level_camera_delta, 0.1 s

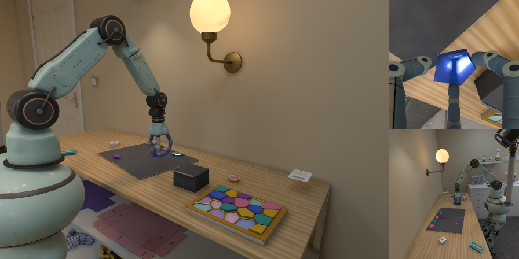R -156 379 1117, 6 100 0, 88 -5 -47, 52, tips 0 -32 146, 30 17 146, -30 17 146. Base. Camera 493, 1 23 97, 100 -2 0

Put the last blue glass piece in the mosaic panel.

R539499452500507499485t500508498i489494497m510494497 B500500500
